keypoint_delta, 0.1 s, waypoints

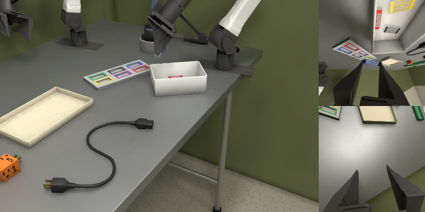R -477 415 1137, 12 78 -62, -55 -46 -69, 75. L -7 431 1041, -63 76 -18, -1 -23 -97, 44. Camera 1334, -1 52 85, 100 1 0

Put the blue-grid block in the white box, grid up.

R500500500 L515486474534528508518511501
